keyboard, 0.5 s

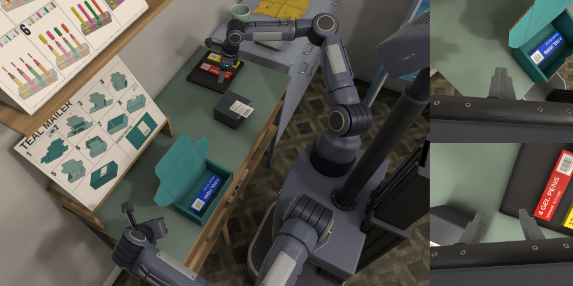R -11 966 1001, -25 97 1, 9 1 100, 57. L -223 938 346, 3 81 59, 96 -19 21, 0. Base. Camera 1928, -3 83 56, 100 4 0

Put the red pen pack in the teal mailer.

R> a18 f11 w102 e19 z3
